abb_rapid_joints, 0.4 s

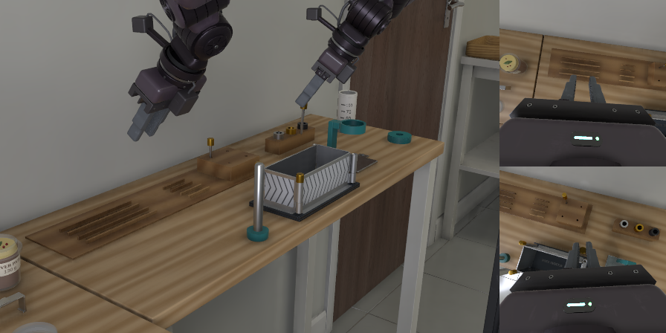R joints 38 54 -86 120 -14 -54 -96, 402 -97 163, 53 19 -83, 35 -94 0, 12. L joints 53 79 -96 119 -16 -41 -77, 444 307 184, 57 3 -82, 5 -100 0, 24. Torso joints 916. Base. Camera -309 1037 503, 56 -75 -34, -80 -60 2
T_ROB_R: MoveAbsJ [37.6,54.3,-86.4,120.4,-14.1,-54.2,-96.1], vmax, fine, tool0;
T_ROB_R: g_MoveTo 12.4;
T_ROB_L: MoveAbsJ [52.7,79.0,-95.7,119.4,-16.1,-40.8,-76.6], vmax, fine, tool0;
T_ROB_L: g_MoveTo 24.3;
Set_torso [915.9];
Set_base [0.0,0.0,0.0];

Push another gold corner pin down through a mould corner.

T_ROB_R: MoveAbsJ [36.5,57.3,-91.6,123.0,-4.1,-54.4,-102.4], vmax, fine, tool0;
T_ROB_R: g_MoveTo 0.0;
T_ROB_L: MoveAbsJ [52.7,78.9,-95.6,119.3,-16.2,-40.8,-76.5], vmax, fine, tool0;
Set_base [-0.1,0.1,0.0];
